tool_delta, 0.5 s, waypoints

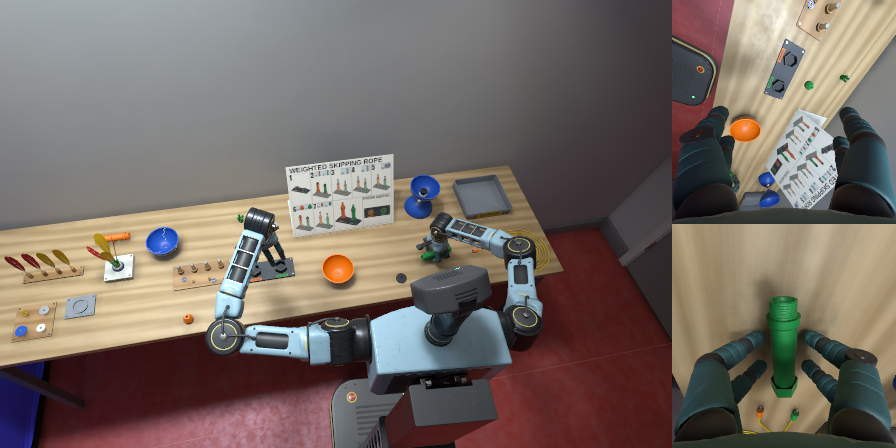R 460 1516 862, 13 99 5, -40 0 92, 40, tips 19 -28 131, 19 28 131, -19 28 131, -19 -28 131. L -167 1205 705, -2 96 27, -58 -23 78, 112, tips 19 66 131, 19 -66 131, -19 -66 131, -19 66 131. Base. Camera 1541, 4 84 54, 100 -4 0

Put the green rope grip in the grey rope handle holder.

R500500502500500500491t500505500i500496500m500496500r500504500 L500500500i500500500m500500500r500500500
